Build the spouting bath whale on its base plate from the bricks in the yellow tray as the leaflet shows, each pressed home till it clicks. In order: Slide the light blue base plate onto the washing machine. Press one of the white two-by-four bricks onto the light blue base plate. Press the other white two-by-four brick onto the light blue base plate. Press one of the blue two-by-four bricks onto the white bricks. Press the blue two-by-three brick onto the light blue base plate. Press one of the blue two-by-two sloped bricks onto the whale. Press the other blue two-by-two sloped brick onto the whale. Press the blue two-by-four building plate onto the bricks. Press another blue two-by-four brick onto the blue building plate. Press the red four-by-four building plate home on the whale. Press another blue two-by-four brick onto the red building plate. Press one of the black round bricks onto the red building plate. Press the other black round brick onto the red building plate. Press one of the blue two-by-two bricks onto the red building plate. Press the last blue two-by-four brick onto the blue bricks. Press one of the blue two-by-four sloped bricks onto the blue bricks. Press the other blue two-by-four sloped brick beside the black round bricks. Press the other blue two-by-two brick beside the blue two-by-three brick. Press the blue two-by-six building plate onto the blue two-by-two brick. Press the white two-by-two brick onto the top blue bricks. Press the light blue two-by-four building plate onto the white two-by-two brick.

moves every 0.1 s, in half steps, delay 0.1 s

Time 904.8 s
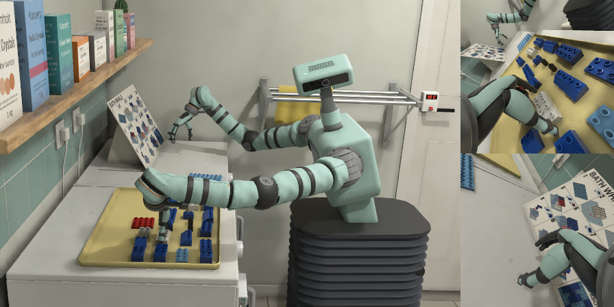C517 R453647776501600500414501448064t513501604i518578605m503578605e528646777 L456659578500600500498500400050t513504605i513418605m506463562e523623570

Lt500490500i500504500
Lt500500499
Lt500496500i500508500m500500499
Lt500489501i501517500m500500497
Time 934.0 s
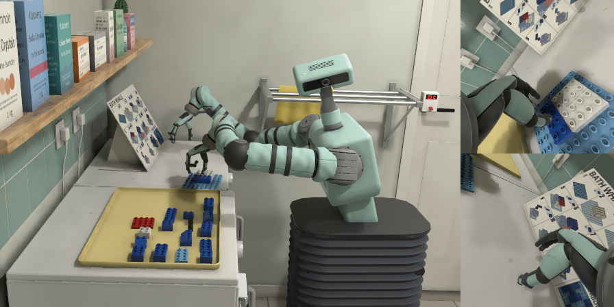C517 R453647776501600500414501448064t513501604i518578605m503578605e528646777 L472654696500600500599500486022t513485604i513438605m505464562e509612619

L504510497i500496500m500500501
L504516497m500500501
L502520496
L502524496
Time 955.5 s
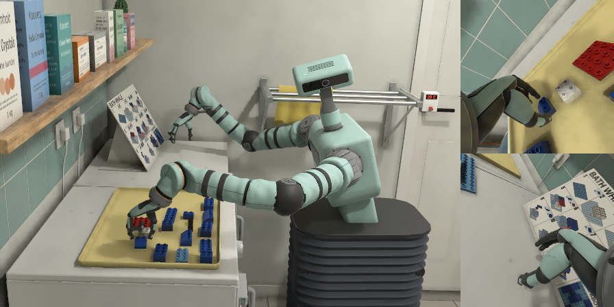C517 R453647776501600500414501448064t513501604i518578605m503578605e528646777 L441658572500600500600500508022t512485604i513436605m506463562e537620555

L502504501t501497500i500502500
Lt501495500i500508500
L503498499
Lt500496500i500504500
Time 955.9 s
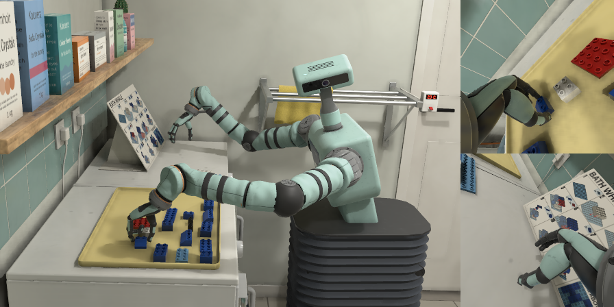C517 R453647776501600500414501448064t513501604i518578605m503578605e528646777 L441660572500600500600500508018t513482604i513440605m506463562e537621555

hold
Lt501491498i501508498m500500498
Lt501486496i502513496m500500497
Lt501485496i502514496
Lt501485496i502515496m500500497
Lm500500497
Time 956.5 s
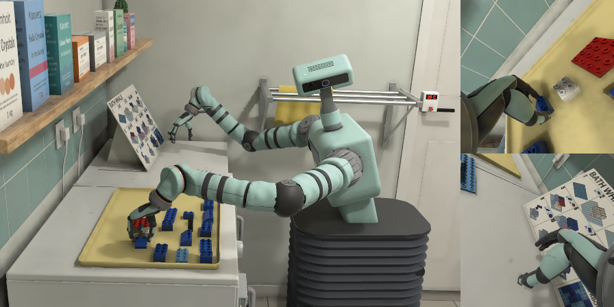C517 R453647776501600500414501448064t513501604i518578605m503578605e528646777 L441660571500600500600500508016t513480604i513442605m506463559e537621555

hold
Lm500500497
L502492501
L502470501
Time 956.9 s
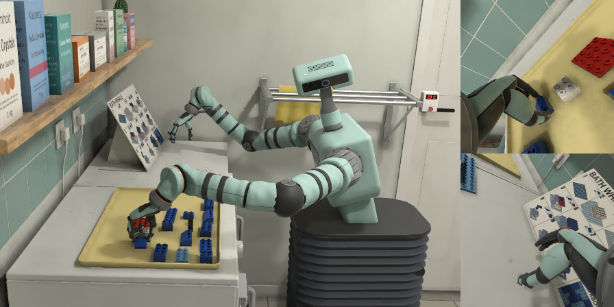C517 R453647776501600500414501448064t513501604i518578605m503578605e528646777 L441660572500600500600500508015t513480604i514442605m506463556e537621555

L504450506502504501500i501515496m500500498
L510446539502524501500
L517452572500544500500
L522464599500548500500
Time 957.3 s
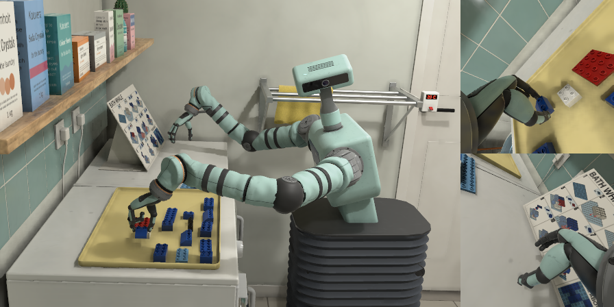C517 R453647776501600500414501448064t513501604i518578605m503578605e528646777 L442652575500600501600500500015t513480604i513442605m506463554e537618556

L523478617500548500500
L525486623501546498500
L527488624501544498500
L527490624502542501500
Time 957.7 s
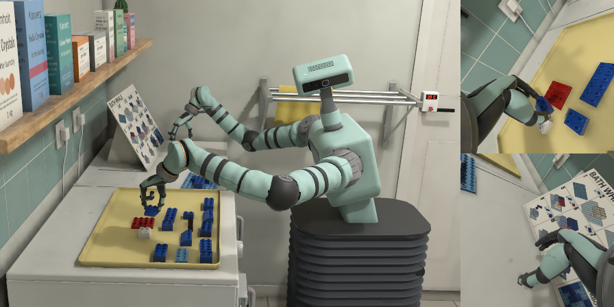C517 R453647776501600500414501448064t513501604i518578605m503578605e528646777 L447647599500600500593500464015t513480604i513442605m506463553e533618559

L526492625502540501500
L526494625501540498500
L528496622501540498500
L528496622502540501500
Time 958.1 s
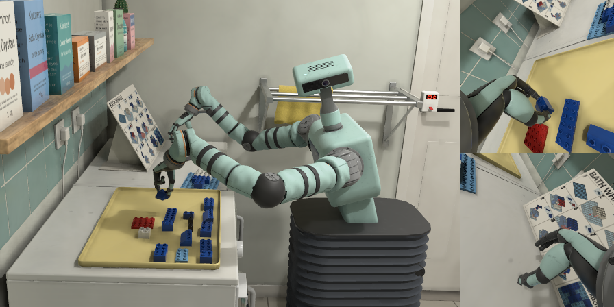C517 R453647776501600500414501448064t513501604i518578605m503578605e528646777 L452646626500600500578500437015t513480604i513442605m506463553e525620567

L526496621502540501500
L526496621502540501500
L526498621502540501500
L526502621500540500500
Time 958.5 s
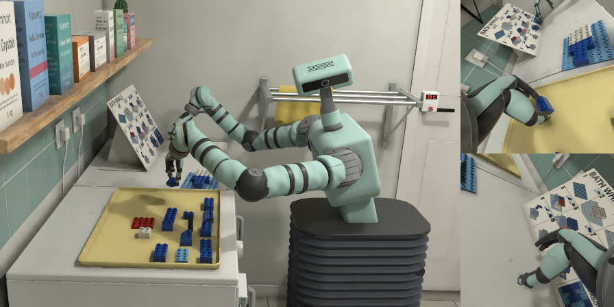C517 R453647776501600500414501448064t513501604i518578605m503578605e528646777 L457645654500600500555500417015t513480604i513442605m506463553e516622582

L526502621500540500500
L527502619502542501500
L526504616502542501500
L525510614502544501500
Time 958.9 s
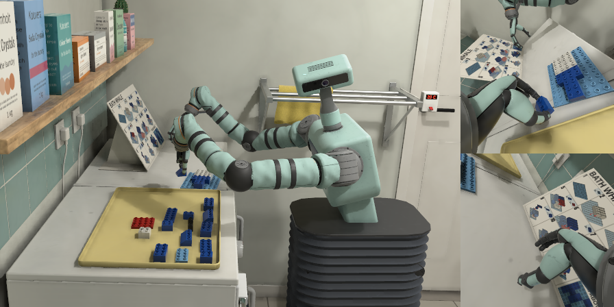C517 R453647776501600500414501448064t513501604i518578605m503578605e528646777 L462646681500600500526499403015t513480604i513442605m506463553e509622603

L523514604502546501500
L519522573502540501500
L512526538502528501500
L505514512501514503500
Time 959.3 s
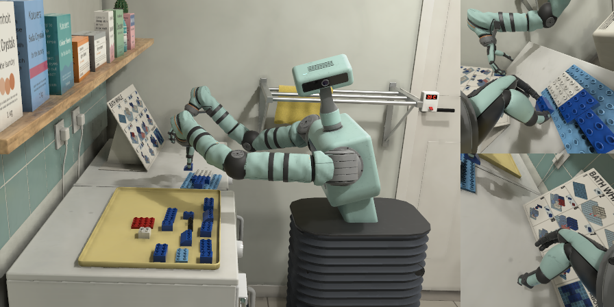C517 R453647776501600500414501448064t513501604i518578605m503578605e528646777 L467651704501600500493500400015t513480604i513442605m506463553e509623627

L503502499501504503500
hold
hold
hold
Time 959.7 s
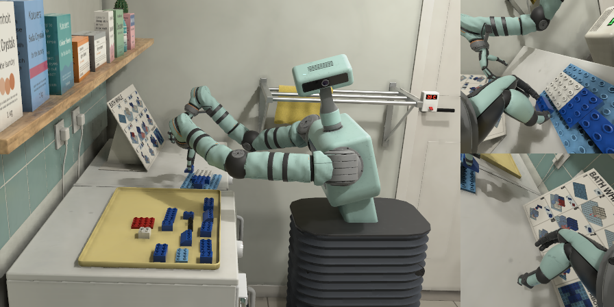C517 R453647776501600500414501448064t513501604i518578605m503578605e528646777 L467653705500600500486500401015t513480604i513442605m506463553e510624630

hold
L503498495
L504496493
hold
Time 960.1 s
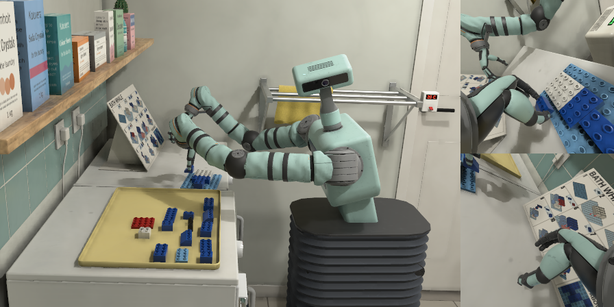C517 R453647776501600500414501448064t513501604i518578605m503578605e528646777 L467653705500600500486500401015t513480604i513442605m506463553e510624630

hold
L504498497t500486497m500499499
hold
L504504497
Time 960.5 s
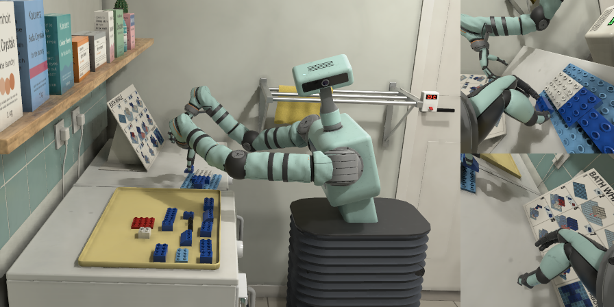C517 R453647776501600500414501448064t513501604i518578605m503578605e528646777 L467653705500600500486500401016t513480604i513442605m506463553e510624630

L504520497500502500500
L505528498
L508516497
L510504498
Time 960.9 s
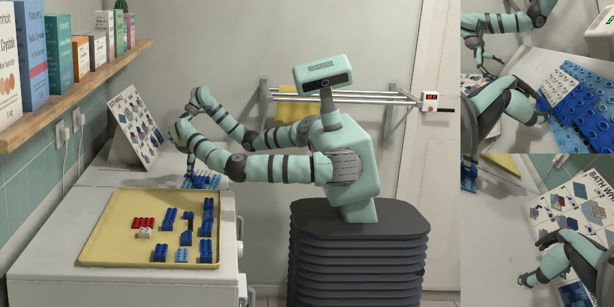C517 R453647776501600500414501448064t513501604i518578605m503578605e528646777 L467658705500600500486500401016t512481604i513442605m506462552e510626630

L508502497
L505502496
L504500493
L504500493
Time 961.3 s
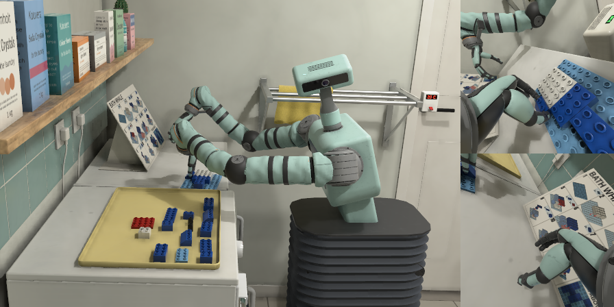C517 R453647776501600500414501448064t513501604i518578605m503578605e528646777 L468659705500600500486500401016t512481604i513442605m506462552e510628629

L504500497
L504500502
L504500505
L504500506
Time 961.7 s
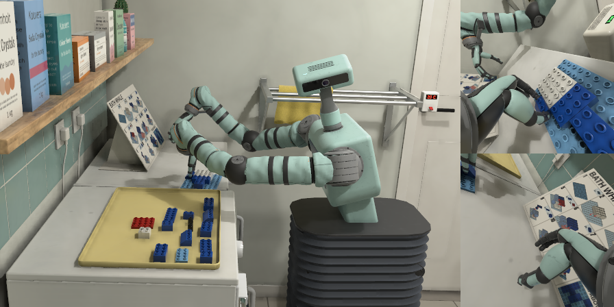C517 R453647776501600500414501448064t513501604i518578605m503578605e528646777 L468659705500600500486500401016t512481604i513442605m506462552e510628629

hold
hold
hold
L504504497
L504510497t503475492i504523492m500500501
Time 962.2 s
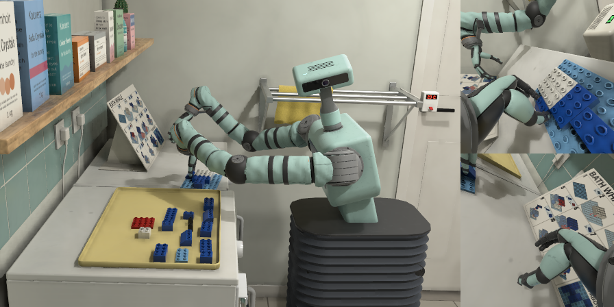C517 R453647776501600500414501448064t513501604i518578605m503578605e528646777 L468659706500600500486500401016t512481604i513442605m506462552e510628630

L503514499t504464484i506533484
L503516499t505463483i506534483
Lt505463483
Li506534483m500500499
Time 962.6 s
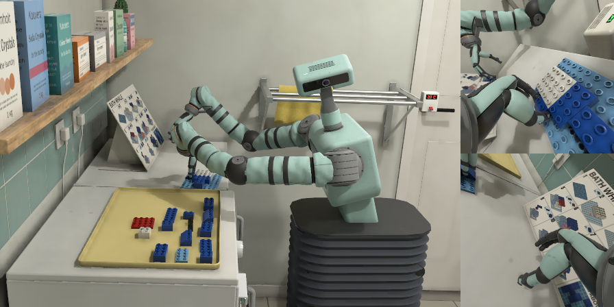C517 R453647776501600500414501448064t513501604i518578605m503578605e528646777 L468660706500600500486500401015t512480604i513443605m506462553e510629630

hold
hold
L503514499t505465484i506533484
L503516499
hold
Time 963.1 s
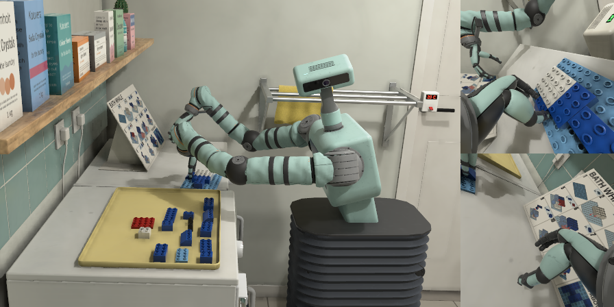C517 R453647776501600500414501448064t513501604i518578605m503578605e528646777 L468660706500600500486500401015t512480604i513443605m506462552e510629630

Lt505466486i506532485
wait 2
L503506499
L503498499t503474491i504525490
L503498499t501491498i501509498
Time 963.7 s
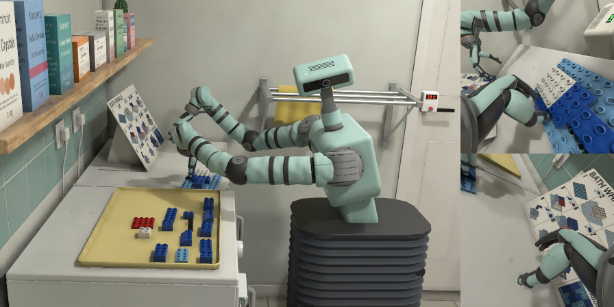C517 R453647776501600500414501448064t513501604i518578605m503578605e528646777 L468660706500600500486500401015t512480604i513443605m506462552e510629630

Lt499500500i497500500
Lt499501500i490498500
Lt502502500i496498500
L504498497t502502500i498498500
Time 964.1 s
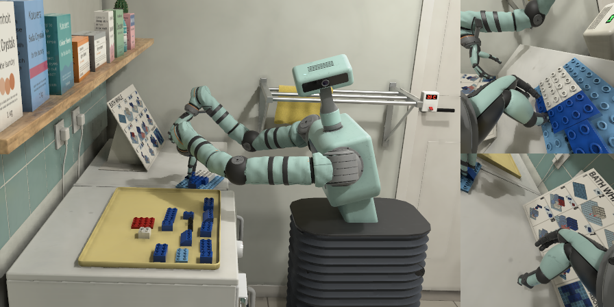C517 R453647776501600500414501448064t513501604i518578605m503578605e528646777 L468660706500600500486500401018t510482604i513440605m506462552e510629630

Lt502504499i499497499
Li499497499
Lt501504500
Lt501503500i500501500
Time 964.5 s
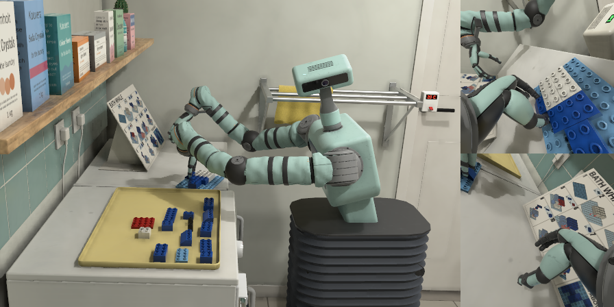C517 R453647776501600500414501448064t513501604i518578605m503578605e528646777 L468660706500600500486500401023t511485603i512437605m506462552e510629630

L504492497
L504472497t500499500
L504452493500496500500t501498501i501498501m500501507
L504448471500478500500e491474460
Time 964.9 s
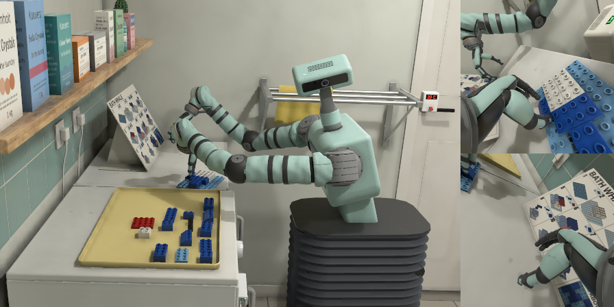C517 R453647776501600500414501448064t513501604i518578605m503578605e528646777 L468658706500600500486500401024t512487603i512439605m506462552e510627630

L504454444500456500500e488482413
L504468412500444500500i500499500m499500505
L506480391501442498500
L506484382501442498500
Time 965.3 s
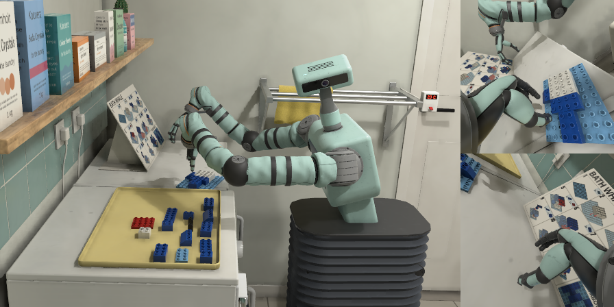C517 R453647776501600500414501448064t513501604i518578605m503578605e528647777 L469648691499600500520500402023t513485604i513436606m505463561e508623612

L506488378501442498500m500500501
L507492376501444498500
L507496376499444497500
L504498377499444497500
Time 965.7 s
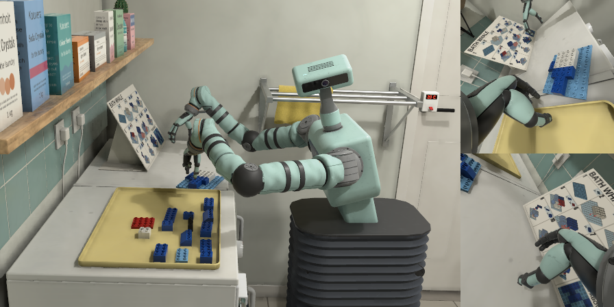C517 R453647776501600500414501448064t513501604i518578605m503578605e528647777 L470646665499600501560501420023t513485604i513436605m505464562e515620584

L504500377498444499500
L505504375498442499500
L504506377498440499500
L505510384499440497500
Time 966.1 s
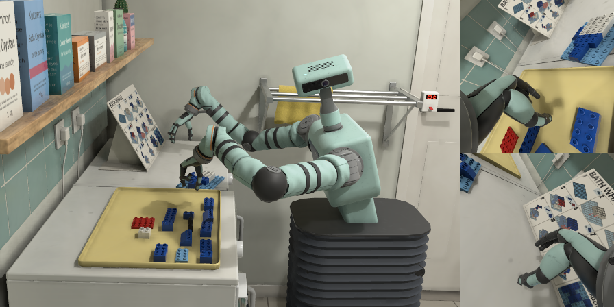C517 R453647776501600500414501448064t513501604i518578605m503578605e528647777 L471647638499600501588501453023t513485604i513436605m505464562e527615565

L503514396499442497500
L502524425498452499500
L502530456497464501500
L501520480497478501500
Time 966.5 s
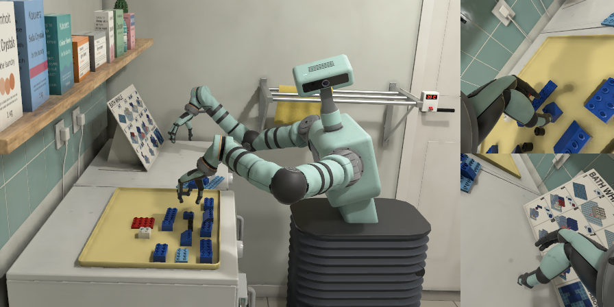C517 R453647776501600500414501448064t513501604i518578605m503578605e528647777 L471652619500600501600500490023t513485604i513436605m505464562e538612555

L503506495
hold
hold
hold
hold
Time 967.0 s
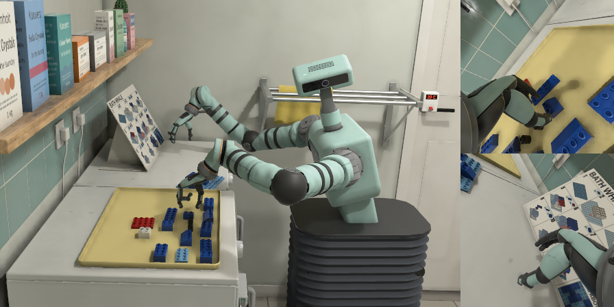C517 R453647776501600500414501448064t513501604i518578605m503578605e528647777 L471654617500600500600500497023t513485604i513436605m505464562e538612555

L502498501
hold
L502498501
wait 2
L500508500501500498500
L500520500
L501524498
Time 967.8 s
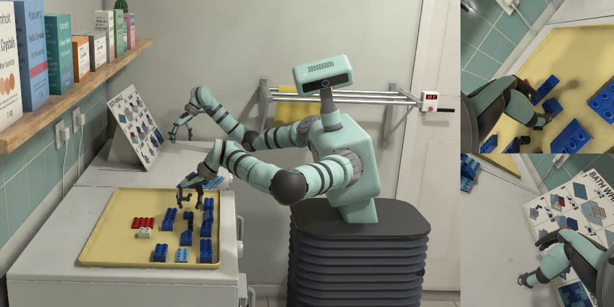C517 R453647776501600500414501448064t513501604i518578605m503578605e528647777 L471655618500600500600500497023t513485604i513436605m505464562e538613555

L503520499
L503512499
L502504501t500498500i500503500
Lt500495500i500505500
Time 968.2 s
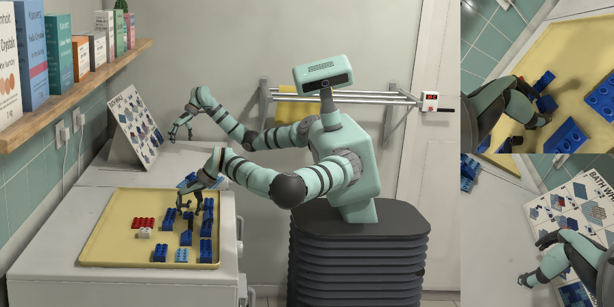C517 R453647776501600500414501448064t513501604i518578605m503578605e528647777 L471660617501600500600499497023t513485604i513436605m505464562e538615555

Li500506500
Lt500496500i500506500
Lt500501500i500502500
Lt501495499i501506498m500500499
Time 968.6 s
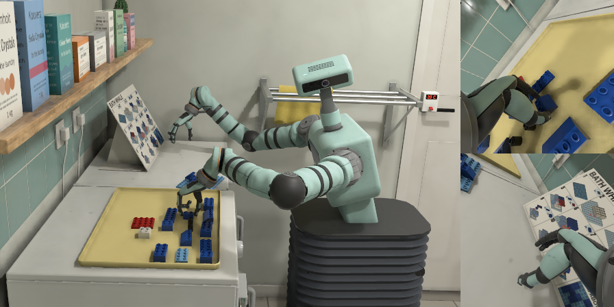C517 R453647776501600500414501448064t513501604i518578605m503578605e528647777 L471660618501600500600499497017t513482604i513440606m505464562e538615555

Lt501488498i502512497m500500497
Lt501484496i502514496
Lm500500497
Lt501485496i501514496m500500497
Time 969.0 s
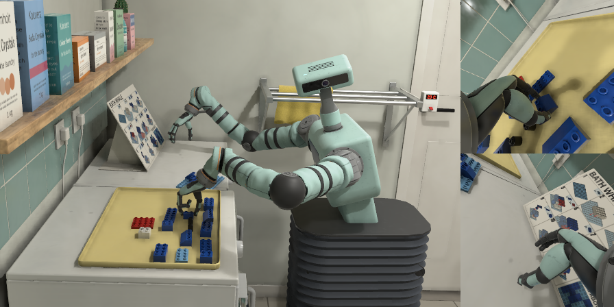C517 R453647776501600500414501448064t513501604i518578605m503578605e528647777 L471660618501600500600499497016t513481604i514442605m505464560e538615555

hold
Lm500500497
L503492499
L503472499
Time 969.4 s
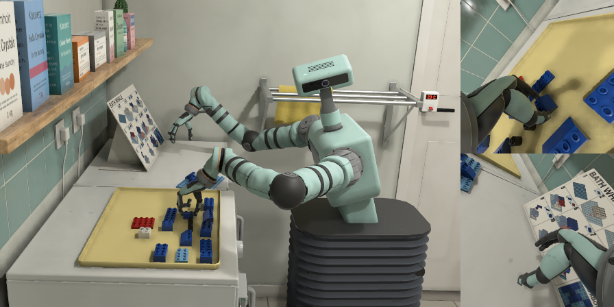C517 R453647776501600500414501448064t513501604i518578605m503578605e528647777 L471660618501600500600499497015t513481604i513442605m505463556e538615555

L503452504500504500500m500500498
L508446524500524500500
L514450552500544500500
L520464580500556500500m500499499
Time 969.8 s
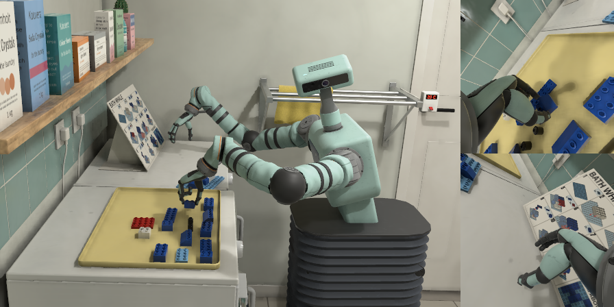C517 R453647776501600500414501448064t513501604i518578605m503578605e528647777 L472651621501600500599499484015t513481604i513442605m505463554e538612556

L523474599502560501500
L526484612502560501500
L528488617502558501500
L530492618501558498500
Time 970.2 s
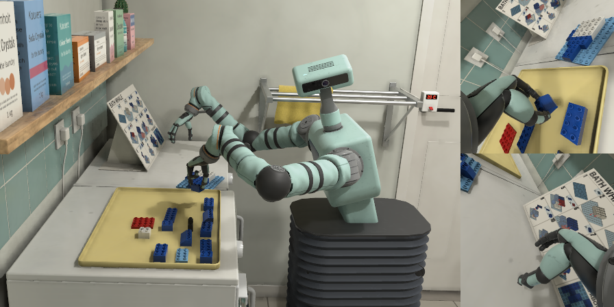C517 R453647776501600500414501448064t513501604i518578605m503578605e528647777 L477646644500600500582500443016t513481604i513442605m505463553e529614563

L531494619501558498500
L531496619502556501500
L530500618502556501500
L528504617503558499500
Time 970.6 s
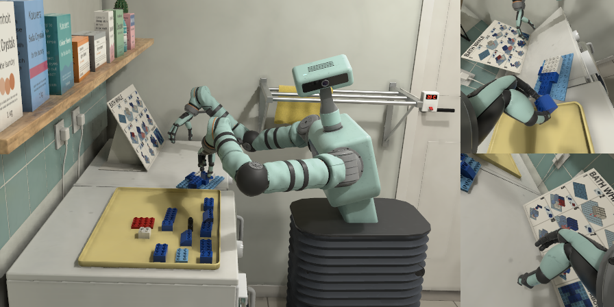C517 R453647776501600500414501448064t513501604i518578605m503578605e528647777 L483645670500600499550499413016t513481604i513442605m505462553e517617579

L529506616503560499500
L528512608502560501500
L525518596502556501500
L517526563502546501500
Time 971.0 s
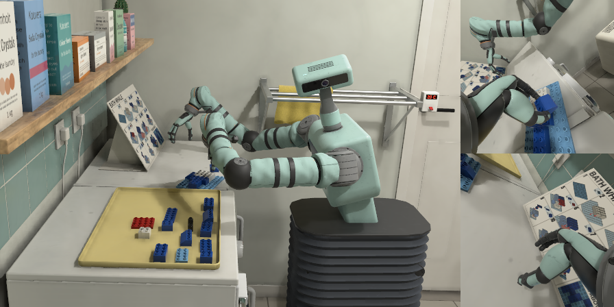C517 R453647776501600500414501448064t513501604i518578605m503578605e528647777 L488648695501600499506499400016t513481604i513442605m505462553e509622602

L510530532504532502500
L505518512504518502500
hold
hold
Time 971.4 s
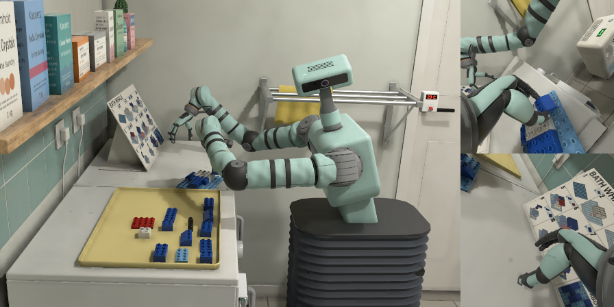C517 R453647776501600500414501448064t513501604i518578605m503578605e528647777 L490653703500600501485501401016t513481604i513442605m505462553e509627614

hold
hold
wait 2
L503496495
hold
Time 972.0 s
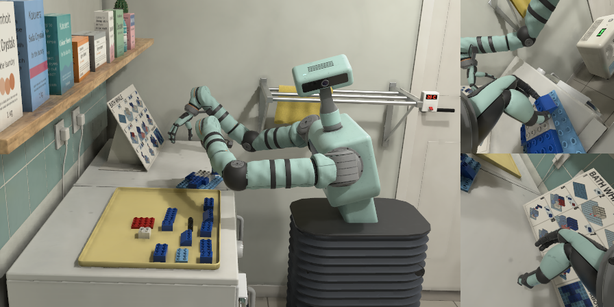C517 R453647776501600500414501448064t513501604i518578605m503578605e528647777 L490653703500600501485501401016t513481604i513442605m505462553e509627614

hold
hold
L500498482498520499500
L500500469497538501500
L501516476500528500500
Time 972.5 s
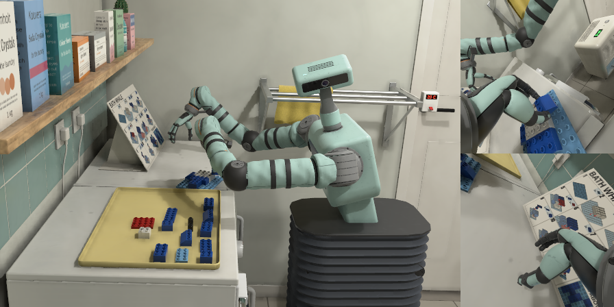C517 R453647776501600500414501448064t513501604i518578605m503578605e528647777 L490653701500600500479500402016t513481604i513442605m505462553e509627613

L502530492
L498522499
L496508500
L497502501
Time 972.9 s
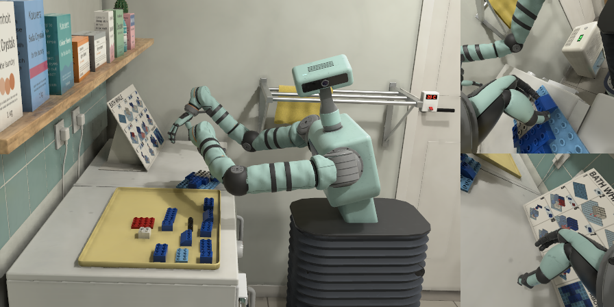C517 R453647776501600500414501448064t513501604i518578605m503578605e528647777 L489658698501600500467500406016t513481604i513442605m505462553e509631613

L501502498499500502500
L501502494
L499500493
L501498498
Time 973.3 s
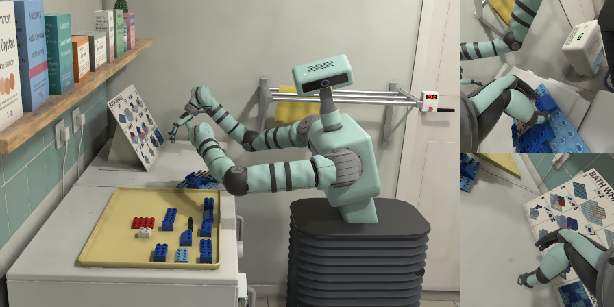C517 R453647776501600500414501448064t513501604i518578605m503578605e528647777 L488659698500600499467499406016t513480604i513442605m505462553e509631613

L504498502
L504498505
L505498507
hold
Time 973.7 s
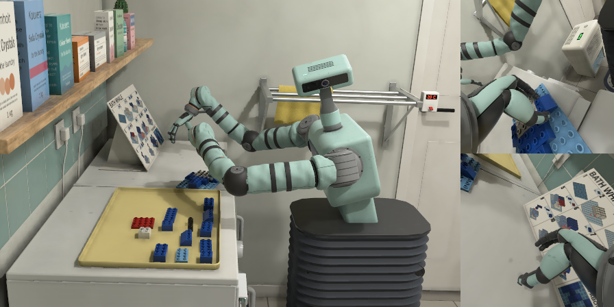C517 R453647776501600500414501448064t513501604i518578605m503578605e528647777 L488659698500600499467499406016t513481604i513442605m505462553e509631614

hold
hold
L501504498t501481495i503518495
L501510498t502470489i505528489
